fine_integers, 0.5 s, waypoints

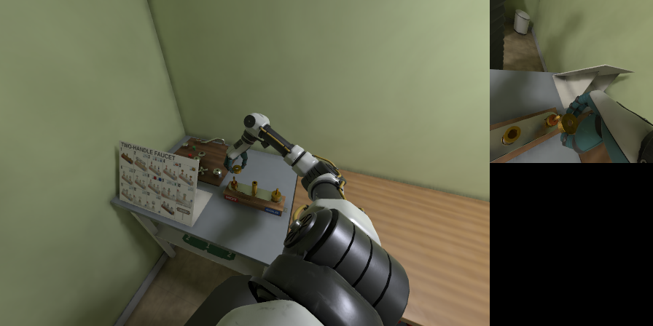R 430 -440 174, 0 0 -100, 44 90 0, 35, tips 14 21 124, 23 72 126, 6 71 125, -10 41 59, -21 40 54. Base. Head -48 42. Camera 48 -69 689, 50 -55 -67, -74 -67 0
43021,-43998,17448,7132,30570,1,3523,1430,2141,12444,2322,7181,12565,585,7148,12537,-1012,4146,5903,-2141,4036,5363,0,0,0,-8372,7331

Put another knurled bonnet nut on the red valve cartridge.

43136,-41496,15964,3588,31244,-64,1997,1572,3033,12247,2343,6770,12428,580,6740,12443,-1012,4246,5703,-2141,4136,5163,-11,-7,-5,-8346,7330
